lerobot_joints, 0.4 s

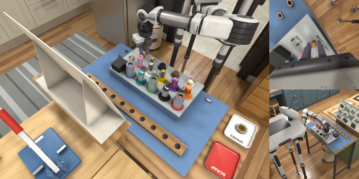R joints -47 108 84 132 72 82 -150, 566 -127 948, 0 0 -100, -91 41 0, 22. Torso joints 613. Base. Camera 1123 299 1572, -45 -39 -80, -66 75 0
{"j1.pos": -47.3, "j2.pos": 108.3, "j3.pos": 84.2, "j4.pos": 131.8, "j5.pos": 72.4, "j6.pos": 82.0, "j7.pos": -149.9, "grip.pos": 20, "t1.pos": 613.3, "forward.pos": 0.0, "left.pos": 0.0, "turn_left.pos": 0.0}

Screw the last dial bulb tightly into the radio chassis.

{"j1.pos": -47.3, "j2.pos": 108.6, "j3.pos": 84.1, "j4.pos": 131.8, "j5.pos": 72.1, "j6.pos": 82.0, "j7.pos": -155.8, "grip.pos": 9, "t1.pos": 612.3, "forward.pos": -0.1, "left.pos": -0.2, "turn_left.pos": 0.0}
